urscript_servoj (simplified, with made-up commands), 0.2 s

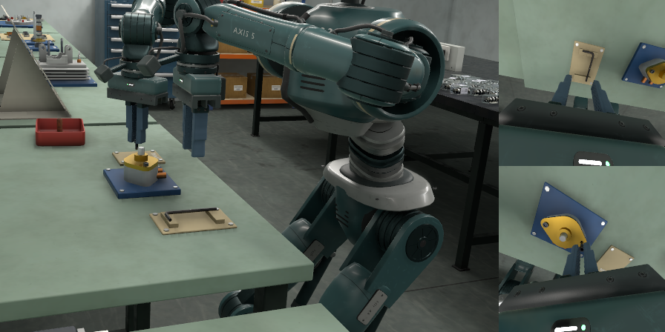R joints 103 21 -100 95 -79 84 -151, 453 -47 88, 0 -1 -100, 68 -73 0, 9. L joints 100 52 -87 111 100 -98 60, 419 212 139, 0 0 -100, -1 -100 0, 38. Torso joints 339. Base. Camera 735 1183 417, -38 -88 -29, -92 38 7
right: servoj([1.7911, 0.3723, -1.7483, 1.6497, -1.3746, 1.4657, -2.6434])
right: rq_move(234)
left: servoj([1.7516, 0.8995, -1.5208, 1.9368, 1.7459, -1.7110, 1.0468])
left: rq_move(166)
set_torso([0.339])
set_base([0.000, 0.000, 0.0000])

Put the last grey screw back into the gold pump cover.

right: servoj([1.7875, 0.3720, -1.7502, 1.6513, -1.3797, 1.4612, -2.6397])
right: rq_move(255)
set_base([0.000, 0.000, -0.0001])
